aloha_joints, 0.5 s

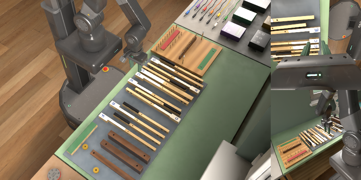R joints -5 25 118 1 37 94, 377 -35 113, 0 1 -100, -100 0 0, 38. Torso joints 405. Base. Camera 918 -766 1258, -33 45 -83, 81 59 -1
[-0.086, 0.438, 2.060, 0.025, 0.643, 1.634, 0.35, 0.405, 0.000, 0.000, 0.000]

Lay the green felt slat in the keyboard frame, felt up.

[0.274, 0.492, 1.967, 0.010, 0.683, 1.286, 0.35, 0.405, 0.000, 0.000, 0.000]
